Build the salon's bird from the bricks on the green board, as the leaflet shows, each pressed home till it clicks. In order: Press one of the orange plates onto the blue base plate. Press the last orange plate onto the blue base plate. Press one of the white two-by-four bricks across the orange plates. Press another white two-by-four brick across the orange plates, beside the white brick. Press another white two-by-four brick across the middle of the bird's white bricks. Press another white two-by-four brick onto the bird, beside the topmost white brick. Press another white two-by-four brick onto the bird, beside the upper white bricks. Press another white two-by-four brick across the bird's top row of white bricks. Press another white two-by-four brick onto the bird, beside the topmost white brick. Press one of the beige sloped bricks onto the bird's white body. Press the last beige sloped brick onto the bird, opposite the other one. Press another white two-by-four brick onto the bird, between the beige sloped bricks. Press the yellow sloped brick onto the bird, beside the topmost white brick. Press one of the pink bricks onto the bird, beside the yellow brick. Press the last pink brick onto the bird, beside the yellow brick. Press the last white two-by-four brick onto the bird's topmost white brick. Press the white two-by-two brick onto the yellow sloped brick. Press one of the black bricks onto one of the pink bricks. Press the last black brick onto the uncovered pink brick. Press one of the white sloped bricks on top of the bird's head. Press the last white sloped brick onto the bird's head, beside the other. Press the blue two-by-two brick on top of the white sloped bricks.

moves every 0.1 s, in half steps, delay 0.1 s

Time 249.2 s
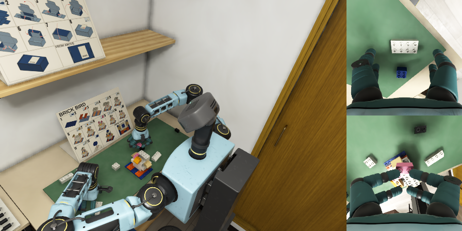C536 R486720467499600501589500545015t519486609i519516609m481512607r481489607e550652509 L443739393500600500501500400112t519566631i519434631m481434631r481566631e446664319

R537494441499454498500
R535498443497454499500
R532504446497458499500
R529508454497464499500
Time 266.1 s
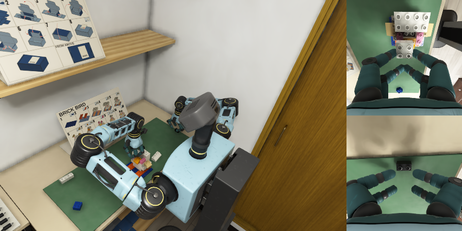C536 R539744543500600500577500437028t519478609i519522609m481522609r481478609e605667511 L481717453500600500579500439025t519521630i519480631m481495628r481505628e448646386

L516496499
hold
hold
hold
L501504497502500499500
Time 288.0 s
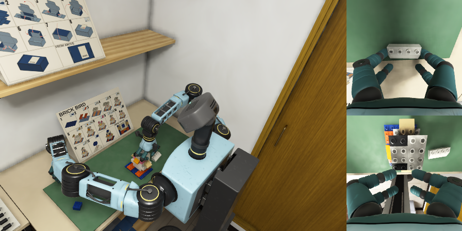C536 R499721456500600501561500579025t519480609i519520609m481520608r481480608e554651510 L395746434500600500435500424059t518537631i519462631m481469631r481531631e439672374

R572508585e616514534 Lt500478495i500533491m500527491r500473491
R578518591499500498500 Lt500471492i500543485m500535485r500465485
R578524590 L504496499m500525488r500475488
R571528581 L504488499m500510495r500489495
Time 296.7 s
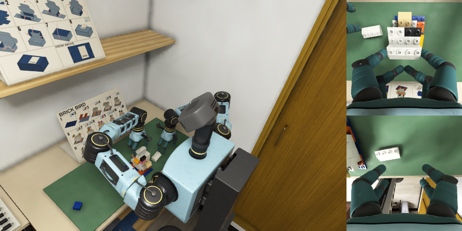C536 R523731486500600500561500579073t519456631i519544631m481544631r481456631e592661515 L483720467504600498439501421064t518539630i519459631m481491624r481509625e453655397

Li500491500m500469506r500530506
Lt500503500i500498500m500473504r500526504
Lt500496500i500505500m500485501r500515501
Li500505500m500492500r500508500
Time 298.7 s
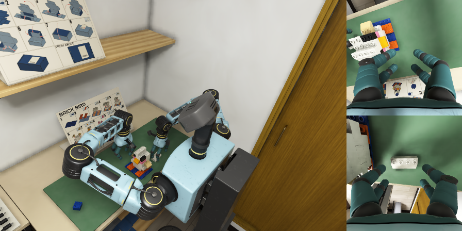C536 R514739480500600500548500588073t519455631i519544631m481544631r481456631e577661516 L464714444503600499417502444037t518528631i519474631m481475631r481526631e441651372

L419530401499540503500e478522393
L419532401501540502500r500501500e486524393
L420536403501540502500e494526396
L420538403501540502500e501528398
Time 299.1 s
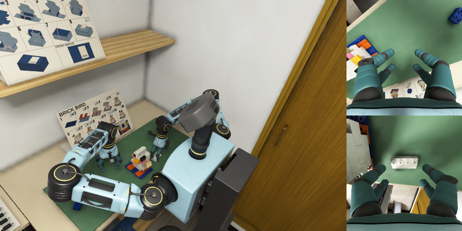C536 R514739480500600500548500588073t519455631i519544631m481544631r481456631e577661516 L450720428501600499406501465040t518529632i519472631m481472631r481528631e437656353

L422542404499538503500e506530403
L425544405499538503500e512528413
L426546409501536502500e517528420
L433548417501534502500e519524428
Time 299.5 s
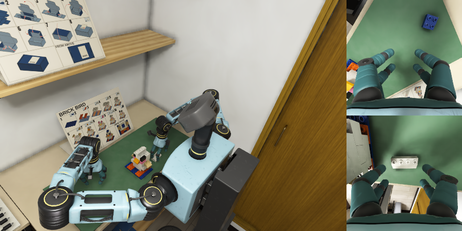C536 R514739480500600500548500588073t519455631i519544631m481544631r481456631e577661516 L436727411501600500401501488041t518529632i519472631m481472631r481528631e439661336

L441548427501530502500e518520443
L454546442498522501500
L467540459498516501500
L481532475498510501500
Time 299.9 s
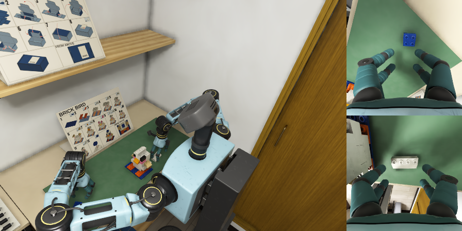C536 R513739480500600500548500588073t519455631i519544631m481544631r481456631e577661516 L427736400501600500400501503041t518529632i519472631m481472631r481528631e442664327

L492524488501506502500
L498514494
hold
hold
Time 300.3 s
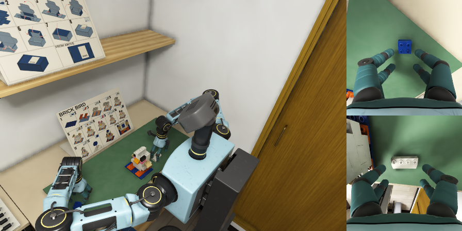C536 R513739480500600500548500588073t519455631i519544631m481544631r481456631e577661516 L425739399500600500400500506041t518529632i519472631m481472631r481528631e442665326

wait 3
L503498501
R503500501
L503498501
hold
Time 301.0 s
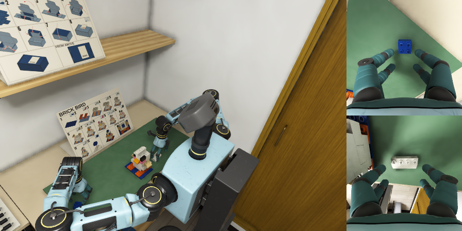C536 R514739480500600500548500588073t519456631i519544631m481544631r481456631e577661516 L425739399500600500400500506041t518529632i519472631m481472631r481528631e442665327

hold
R504508499
R504516499
R504528499
R502534499
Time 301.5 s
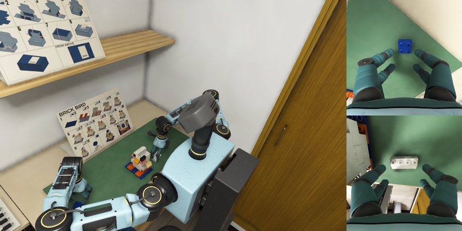C536 R514741480500600500548500588073t519455631i519544631m481544631r481456631e577662516 L425739399500600500400500506041t518529632i519472631m481472631r481528631e442665327

R502532499
R502524499t500506500i500494500m500494500r500506500
R501514497t500512500i500488500m500488500r500512500
Rt500512500i500488500m500488500r500512500
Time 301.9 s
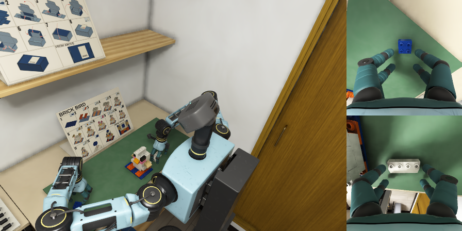C536 R514746480500600500548500588067t519459631i519541631m481541631r481458631e575664516 L425739399500600500400500506041t518529632i519472631m481472631r481528631e442665327

R502502499t500508500i500493500m500488500r500512500
Rt500501500i500499500
Rt500510498i500483497m500487497r500513497
Rt500521495i500467492m500474491r500526491
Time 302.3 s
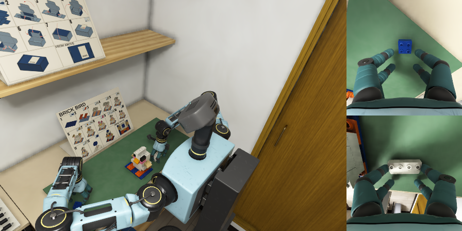C536 R514746480500600500548500588060t519463631i519539631m481528631r481471631e575664516 L425739399500600500400500506041t518529632i519472631m481472631r481528631e442665327

Rt500529492i500456485m500466484r500534485
R502498499m500475488r500525488
R502490499t500532491i500453483m500485493r500515493
R502478499m500488494r500512494
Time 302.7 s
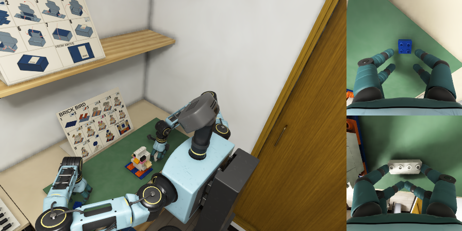C536 R514746480500600500548500588057t519465630i519538631m481505623r481494623e575664516 L425739399500600500400500506041t518529632i519472631m481472631r481528631e442665327

R502456499
R499436496
R495410491e508462497
R490394484500502500500e498454494
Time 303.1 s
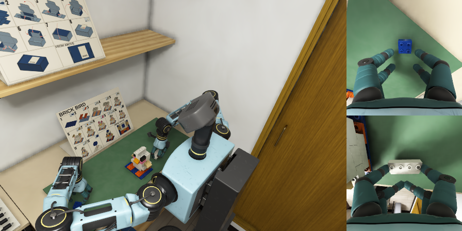C536 R514738480500600500548500588057t519465630i519538631m481505624r481494624e577660516 L426739399500600500400500506041t518529632i519472631m481472631r481528631e442665327

R482384472500506500500
R473386459499508498500
R461400444499510498500
R452418434499512498500
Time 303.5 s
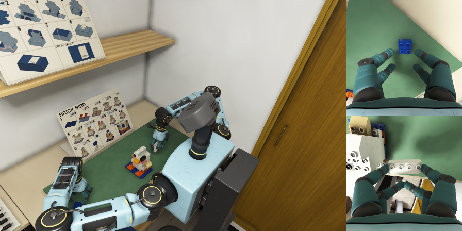C536 R510719475500600501551500586057t519465630i519538631m481505624r481494624e573652514 L426739399500600500400500506041t518529632i519472631m481472631r481528631e442665327

R447442425498514501500
R447466425498514501500e414466471
R456492435498512501500
R465510449500510500500
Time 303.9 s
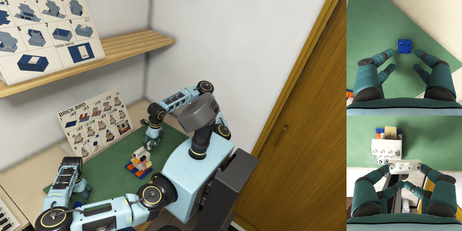C536 R500709462500600500558500582057t519465630i519538631m481505624r481494624e558645510 L425739399500600500400500506041t518529632i519472631m481472631r481528631e442665327

R480518467
R490518482499504503500 L503498501
R498512494
hold
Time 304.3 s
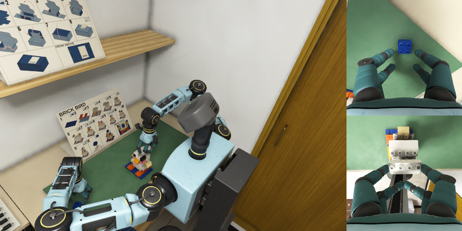C536 R496712456500600500561499579057t519465630i519538631m481505624r481494624e552646508 L425739399500600500400500506041t518529632i519472631m481472631r481528631e442665327

hold
hold
hold
R502502499
R501506497503500501500
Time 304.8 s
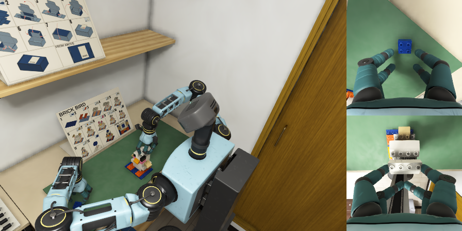C536 R496712457500600500561500579057t519465630i519538631m481505624r481494624e552646508 L425739399500600500400500506041t518529632i519472631m481472631r481528631e442665327

R501514497
R502520499
R501522502
R499518503
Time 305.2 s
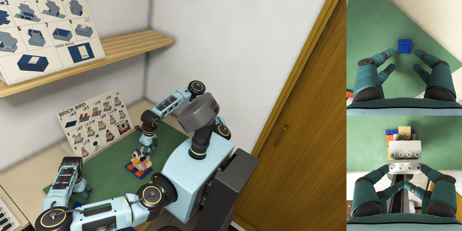C536 R496716456500600501561499579057t519465630i519538631m481505624r481494624e551647508 L425739399500600500400500506041t518529632i519472631m481472631r481528631e442665327

R499514503
R501512502
R503510501
R502510499
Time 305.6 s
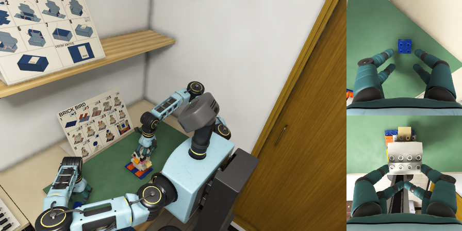C536 R496718457500600501561499579057t519465630i519538631m481505624r481494624e551648508 L425739399500600500400500506041t518529632i519472631m481472631r481528631e442665327

R502508499
R502508499
hold
hold
